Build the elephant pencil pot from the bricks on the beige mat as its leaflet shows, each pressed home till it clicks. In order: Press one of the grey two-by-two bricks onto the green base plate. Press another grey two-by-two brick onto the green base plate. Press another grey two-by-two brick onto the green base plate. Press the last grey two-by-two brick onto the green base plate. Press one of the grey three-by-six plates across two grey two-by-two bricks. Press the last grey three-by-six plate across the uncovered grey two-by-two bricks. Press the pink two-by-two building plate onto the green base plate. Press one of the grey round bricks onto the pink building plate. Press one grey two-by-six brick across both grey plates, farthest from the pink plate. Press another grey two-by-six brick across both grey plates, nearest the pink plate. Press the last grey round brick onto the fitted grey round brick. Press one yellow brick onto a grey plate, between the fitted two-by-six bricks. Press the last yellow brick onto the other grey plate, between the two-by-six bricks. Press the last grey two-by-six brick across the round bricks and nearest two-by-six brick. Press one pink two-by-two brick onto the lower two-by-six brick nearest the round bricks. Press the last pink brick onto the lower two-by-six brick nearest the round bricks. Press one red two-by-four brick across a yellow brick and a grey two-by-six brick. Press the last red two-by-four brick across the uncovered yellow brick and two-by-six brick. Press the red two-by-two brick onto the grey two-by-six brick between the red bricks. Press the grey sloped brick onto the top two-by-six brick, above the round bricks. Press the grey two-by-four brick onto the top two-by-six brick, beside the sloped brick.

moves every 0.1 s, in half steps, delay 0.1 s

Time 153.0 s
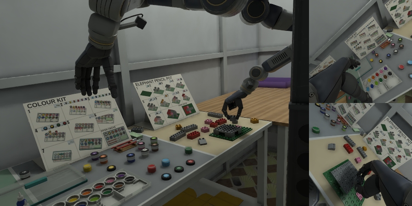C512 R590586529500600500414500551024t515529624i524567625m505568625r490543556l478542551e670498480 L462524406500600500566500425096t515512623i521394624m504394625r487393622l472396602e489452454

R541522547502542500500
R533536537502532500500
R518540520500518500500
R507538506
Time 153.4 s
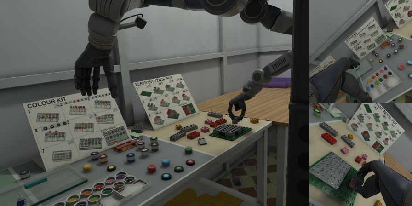C512 R598592538499600500432500573024t515529624i524567625m505568625r490543556l478542551e663503469 L462524406500600500566500425096t515512623i521394624m504394625r487393622l472396602e489452454

R502524500
hold
hold
hold
hold
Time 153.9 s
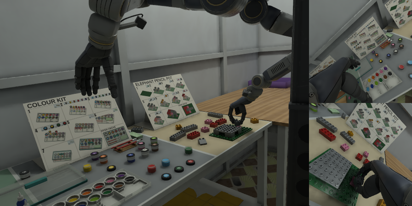C512 R598596539500600500432500574024t515529624i524567625m505568625r490543556l478542551e661507470 L462524406500600500566500425096t515512623i521394624m504394625r487393622l472396602e489452454

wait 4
R503502496500502500500
R501506496500502502500
R501506496
R502506498
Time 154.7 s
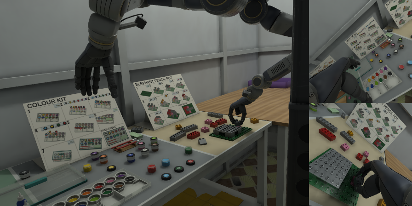C512 R598597538499600500433500574024t515529624i524567625m505568625r490543556l478542551e661507469 L462524406500600500566500425096t515512623i521394624m504394625r487393622l472396602e489452454

hold
R502506500
R500512500
R500518498
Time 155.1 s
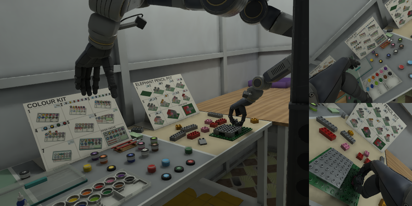C512 R598598538499600500433500574024t515529624i524567625m505568625r490543556l478542551e661507470 L462524406500600500566500425096t515512623i521394624m504394625r487393622l472396602e489452454

R502522498i498488496m501488496
R502522498t502525491
Rt503527490i498489497m500488496
Rt503530489i498489497m499487496
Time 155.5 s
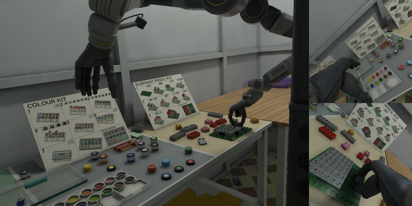C512 R598600538498600501433499574024t515527624i524565624m507567624r490543556l478542551e660508471 L463524406500600500566500425096t515512623i521394624m504394625r487393622l472396602e489452454

R505518497t504531488i498488496m499486495
Rt504532487
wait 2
R504510499
R502504498
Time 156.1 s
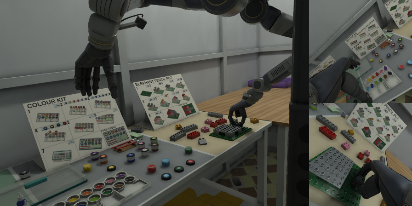C512 R598600538499600500433499574023t515528624i524566624m505567624r490543556l478542551e661508471 L462525406500600500566500425096t515512623i521394624m504394625r487393622l472396602e489452454

R502502498t503530488
R502500498t502523493i499490498m500489497
Rt501508498i500497499m500496499
Rt500499500i500501500m500501500
Rt500498500i500502500m500502500
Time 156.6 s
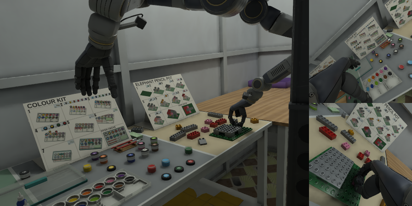C512 R598599538499600500433499574024t515528624i524566625m505567625r490543556l478542551e661508470 L462524406500600500566500425096t515512623i521394624m504394625r487393622l472396602e489452454

Rt500497500i499503500m500503500
Rt500496500i500504500m500504500
R502500498t500494500i500506500m500506500r500498504l501498502
Rm501503500l501497503
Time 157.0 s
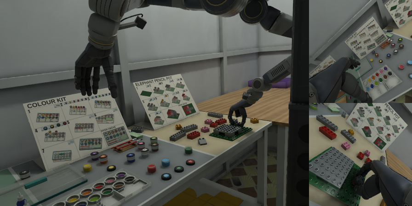C512 R598600538499600500433500574033t515524624i524570625m505572625r490543556l478542551e661508470 L462524406500600500566500425096t515512623i521394624m504394625r487393622l472396602e489452454

R500496498t500495500i500504500m501503500r500498507l500499504
R492476498r500500504l500499503
R478460496i500502501m500502501r500500503
R447464489500498500500r500500502l500500502
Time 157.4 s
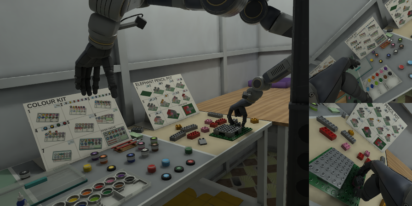C512 R597598538499600500433500574042t515518624i524575625m506575625r490541562l478540555e660508469 L462524406500600500566500425096t515512623i521394624m504394625r487393622l472396602e489452454

R418476483500496500500r500500502l500500502
R405486485500496500500r500500502
R405494485500496500500r500500502l501500502
R405498485500496500500
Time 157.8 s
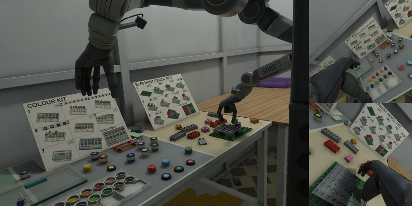C512 R581592535499600500431500573044t515518624i524576626m506577626r490541564l478539557e648516461 L462524406500600500566500425096t515512623i521394624m504394625r487393622l472396602e489452454

R403498484500496500500r500499501l501500502
R405496485500494502500l500500501
R406496483500494502500
R406498483500496500500
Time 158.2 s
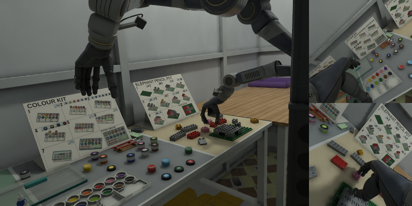C512 R557591531500600500429500570044t515518624i524576626m506577626r490540566l479539559e631528462 L462524406500600500566500425096t515512623i521394624m504394625r487393622l472396602e489452454

R403498484500496500500
R404498482500494500500
R406498483
R413500484500496502500
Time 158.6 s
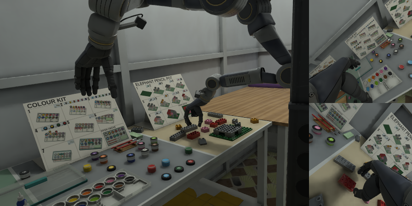C512 R538591528500600500426500568044t515518624i524576626m506577626r490540566l479539559e623535468 L462524406500600500566500425096t515512623i521394624m504394625r487393622l472396602e489452454

R427504487500496502500
R449512492
R471520494
R489514496
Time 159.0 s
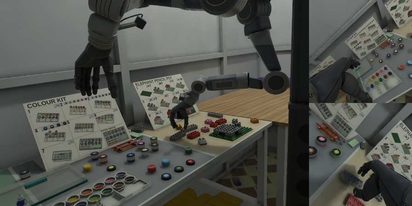C512 R522592526500600500425500566044t515518624i524576626m506577626r490540566l479539559e616541481 L462524406500600500566500425096t515512623i521394624m504394625r487393622l472396602e489452454

hold
hold
R502500500500498500500
hold
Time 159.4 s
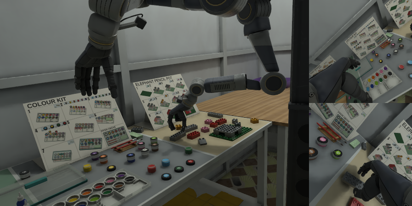C512 R520594525500600500425500566044t515518624i524576626m506577626r490540566l479539559e615542483 L462524406500600500566500425096t515512623i521394624m504394625r487393622l472396602e489452454

hold
R502516500
R502532500
R502534500
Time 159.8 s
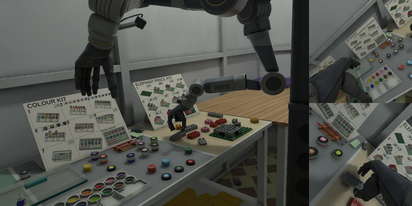C512 R520596525500600500424500565044t515518624i524576626m506577626r490540566l479539559e615542483 L462524406500600500566500425096t515512623i521394624m504394625r487393622l472396602e489452454

R502526500t500504501i500495500m500495500
R502514500t500511501i500487500m500487500
Rt500511501
Rt500505500i500493500m500494500
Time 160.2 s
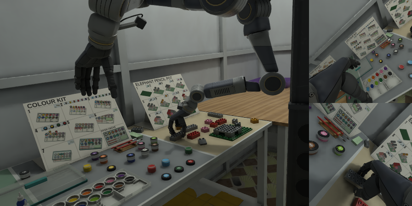C512 R520602525500600500424500565030t515524625i524568626m506569626r490540566l479539559e615542484 L462524406500600500566500425096t515512623i521394624m504394625r487393622l472396602e489452454

Rt501506498i499496498m500497498
Rt502517495i498492498m500493497r500501498l500500498
Rt503526491i498489496m499489495r500500497l501500497
Rt503528491i498487496m499488495r500500497
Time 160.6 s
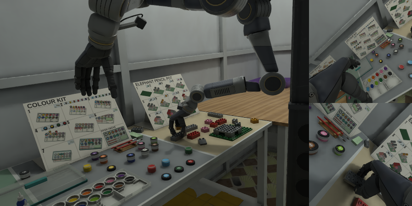C512 R520602525500600500424500565027t515524625i524566626m506567625r490540566l479539559e615542484 L462524406500600500566500425096t515512623i521394624m504394625r487393622l472396602e489452454

R502498500t502528491i498485496m499487495r500500497l501501497
R500490500t502528490i498484495r500500497
R502480500i498485495r500500497l500500498
R502466500500498500500t503527491r500500497l500500498
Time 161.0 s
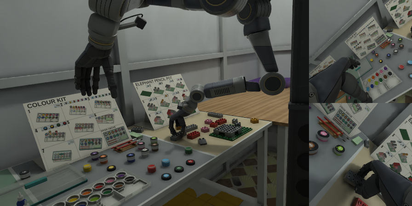C512 R520600525500600500424500565026t515526624i524566626m506567625r490540561l479540555e615542484 L462524406500600500566500425096t515512623i521394624m504394625r487393622l472396602e489452454

R506456499500496500500t503526492i498486496l500500498
R519458498500488500500t503525492i499487496m500488495r500501497l500501498
R530468494500478500500
R536472495500474500500t502523493i499488496m500489496l500501498
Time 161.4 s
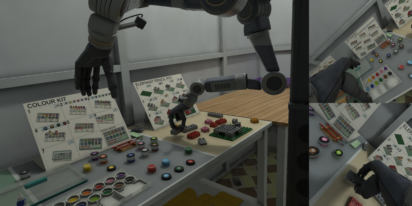C512 R521593525500600500422500562026t515526624i524566626m506567625r490540558l479540553e616541482 L462524406500600500566500425096t515512623i521394624m504394625r487393622l472396602e489452454

R536474495500474500500t502522493m500490496r499501499
R536484495500474500500i498489497l500501499
R536492495500474500500r499501499
R538496495500474500500
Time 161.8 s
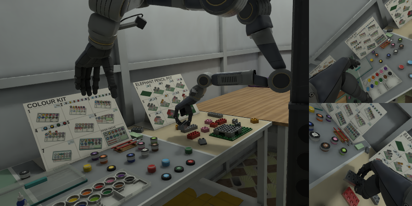C512 R529588524500600500411500545026t515525624i524566625m507567625r490542557l478541551e621539476 L462524406500600500566500425096t515512623i521394624m504394625r487393622l472396602e489452454

R540496494500470500500t502525492i498487496m499488495r500501499e514490482
R553496490500460500500
R567494491500452500500
R574494488500446500500
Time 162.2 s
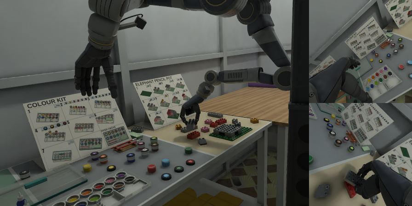C512 R538587523500600500403500523026t514526624i524566625m507567625r490542556l478542551e625536472 L462525406500600500566500425096t515512623i521394624m504394625r487393622l472396602e489452454

R574494488500444500500t503526491i498486496
R573494490500444500500
R574494488498446498500
R572494488498446498500
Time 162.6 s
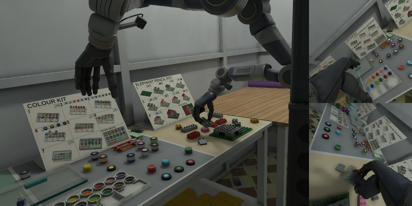C512 R554586520499600501402499482026t515526624i524566625m507567625r490543556l478542551e630534471 L462524406500600500566500425096t515512623i521394624m504394625r487393622l472396602e489452454

R572496488498446500500
R567506489500448500500
R561516490500454498500
R540530492498470498500
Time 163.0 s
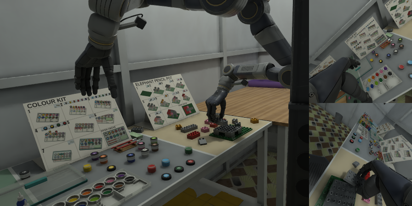C512 R569585518499600501417499445026t515526624i524567626m507567625r490543556l478542551e631534472 L462524406500600500566500425096t515512623i521394624m504394625r487393622l472396602e489452454

R519538498498486498500
R508526500
hold
hold
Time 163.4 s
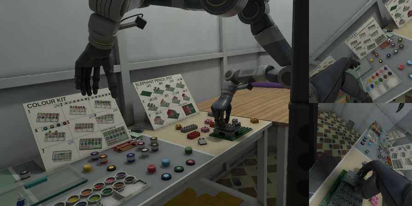C512 R574591517500600500425500433026t515526624i524567626m507567625r490543556l478542551e632534474 L462524406500600500566500425096t515512623i521394624m504394625r487393622l472396602e489452454

hold
hold
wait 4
R498500502498500500500
R497502504
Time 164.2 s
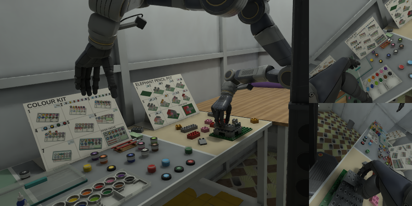C512 R574591517500600499425500434026t515526624i524567626m507567625r490543556l478542551e631535474 L462524406500600500566500425096t515512623i521394624m504394625r487393622l472396602e489452454

R498504502498502500500
R500506500
hold
R502504498
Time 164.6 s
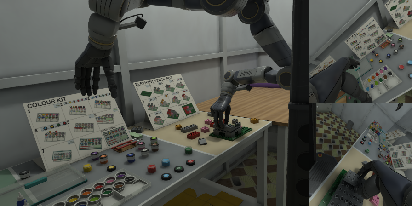C512 R574593518501600498425499434026t515526624i524567626m507567625r490543556l478542551e631535475 L462524406500600500566500425096t515512623i521394624m504394625r487393622l472396602e489452454

R502504498
R502506498
R502510500
R502514500
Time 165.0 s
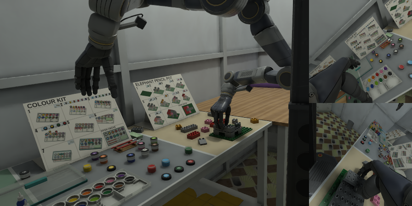C512 R574593517501600498425499434026t515526624i524566625m507567625r490543556l478542551e631535475 L462524406500600500566500425096t515512623i521394624m504394625r487393622l472396602e489452454

R502518500
R502520500
R502520500t503529490i498485495m499487495
Rt503531489i498484495m499487495
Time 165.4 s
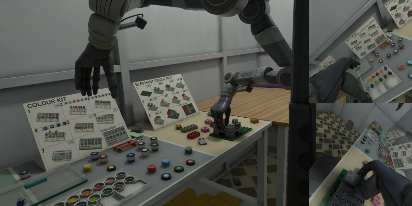C512 R574594517500600499425499434026t515525624i523565625m506566624r490543556l478542551e631535475 L462524406500600500566500425096t515512623i521394624m504394625r487393622l472396602e489452454

Rt504533488m499486495
Ri498484495
Rt504534488
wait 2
R504510501t504533488
R504504501
R504502501t503531489i498485495m499487496
R504502501t502524493i498488497m500490497
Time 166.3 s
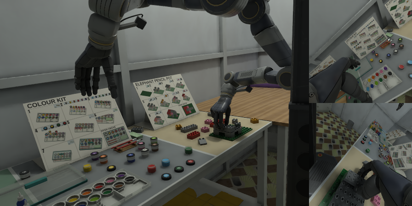C512 R574594517500600499425499434026t515525624i524565625m506566624r490543556l478542551e631535475 L462525406500600500566500425096t515512623i521394624m504394625r487393622l472396602e489453454

Rt501508498i499496499m500496499
R504502501t500499500i500501500m500500499
Rt500498500i500502500m500502500
Rt500497500i500503500m500503500
R502500500t500496500i500504500m500504500
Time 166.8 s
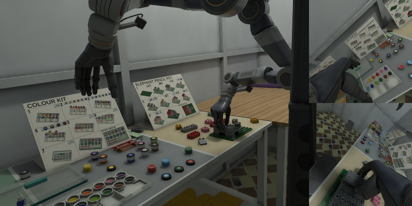C512 R574594517501600499425499434030t514523624i523568626m506568624r490543556l478542551e631535475 L462524406500600500566500425096t515512623i521394624m504394625r487393622l472396602e489452454

Ri500506500m500506500r500500503l500498504
Ri500504500m500504501r500499504l500499503
Rt501500500r500498507l501498506
Rr500499504l501499504
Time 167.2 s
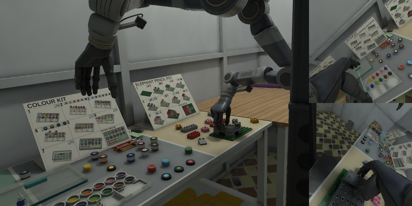C512 R574594517501600499425500434039t514519624i523573626m506574625r490542559l478540554e631535475 L462524406500600500566500425096t515512623i521394624m504394625r487393622l472396602e489452454

R502496500r500501504l500500503e493502496
R504478501499500504500r500500502l500500502
R506462499498500508500r500500502
R506472499
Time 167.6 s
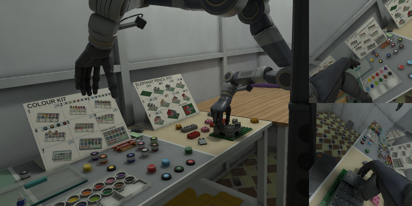C512 R574591518499600498425498434039t515520624i523573626m506574625r490541564l478540558e630535474 L462524406500600500566500425096t515512623i521394624m504394625r487393622l472396602e489452454

R504490499r500499501l501500501
Rr500499501
Rt500504500i500495500m500496500r500499501
Rm500495500
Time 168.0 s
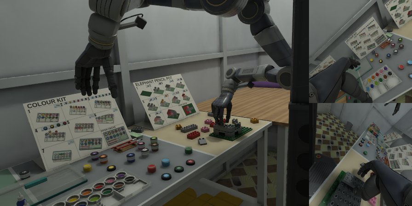C512 R575588517497600498425496434039t515520624i523573626m506574625r490540565l479539559e630535473 L462524406500600500566500425096t515512623i521394624m504394625r487393622l472396602e489452454

Rt500504500i500495500m500495500
Rt500504500i500495500m500495500
Ri500495500m500495500
Rt500503500i500494500m500495500
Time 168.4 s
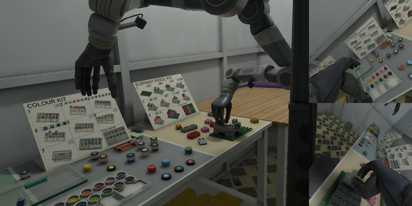C512 R575588517497600498425496434027t515525624i523566626m506567625r490540566l479539559e630535473 L462524406500600500566500425096t515512623i521394624m504394625r487393622l472396602e489452454

Rt500504500i500494500m500495500
Ri500494500m500495500
Rt500504500i500494500m500495500
Rt499504500m500495500
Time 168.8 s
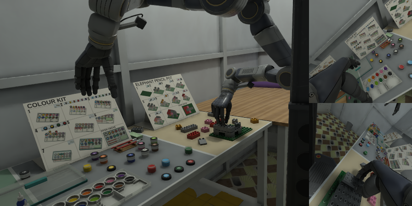C512 R574588517497600498425496434015t516529624i524558626m506560625r490540566l479539559e630535473 L462524406500600500566500425096t515512623i521394624m504394625r487393622l472396602e489452454

Rt499504500m500496500
Rt500504500
Rt500504500
Rt500504500
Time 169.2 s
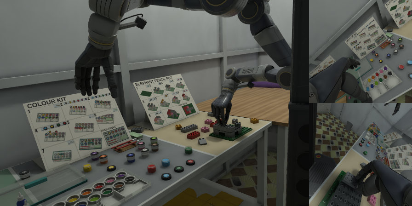C512 R574588517497600498425496434007t515534624i523556626m506556625r490540566l479539559e630535473 L462524406500600500566500425096t515512623i521394624m504394625r487393622l472396602e489452454

Rt500502499i500498499m500498499
Rt501506498i499496498m500496498r500500498l500500499
R502502500t500501500i500499500m500499500r500500501l500499500
R502510500t500505499i500499499m500499499r500500499l500500499
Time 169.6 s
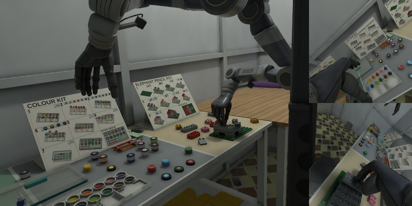C512 R575588517497600498425496434000t515538623i523553624m506553624r490540565l479539559e630535473 L462524406500600500566500425096t515512623i521394624m504394625r487393622l472396602e489452454

R502520500t501508498i500497499m500497499r500500497l500500498
R502528500t500499501i501503501m500502501r500500501l500500501
R502536500m500502501r500500502
R504540501t500503499i500502501m500501500r500500501l500500501
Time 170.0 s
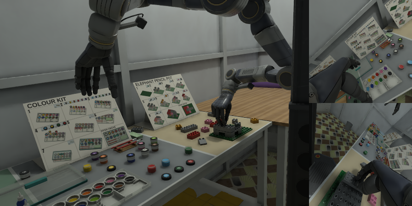C512 R574590517496600498425496434000t516538624i523552624m506553624r490540565l479539559e630535474 L463524406500600500566500425096t515512623i521394624m504394625r487393622l472396602e489452454

R505542503t500506498i500501501m500499500r500500497l501500497
Ri500503502m500501501
Ri500503502m500501501r500500497l501501497
Rt501509498r500500497l501501497
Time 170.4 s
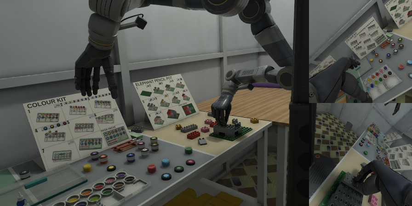C512 R574590517496600498425496434000t515535624i522550623m506551623r490540563l479539557e630535474 L463525405500600500566500425096t515512623i521394624m504394625r487393622l472396602e489452454

hold
Rr500500497l500500498
hold
Rt501508498r500501498l500501498
R505528505t501507498i501504502m500502501
R505518505l500501499
